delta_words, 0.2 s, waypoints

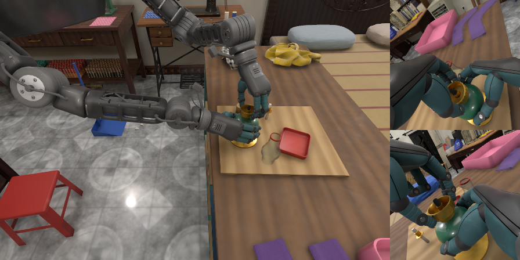R 150 459 494, 68 46 57, 65 -1 -76, 74, tips 15 2 124, 21 90 126, 5 90 126, -12 84 122. L 151 409 496, 0 100 1, -51 0 86, 41, tips 14 -19 124, 24 -76 125, 6 -75 125, -10 -40 60. Base. Camera 541, -2 70 71, 100 2 0

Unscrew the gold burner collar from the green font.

R tipaway 0 close 15t503516501i499490500m501493499r500500500 L left 2 near 2 ccw 28 close 14t502484497i499507499m500508498r500500498 B500500500
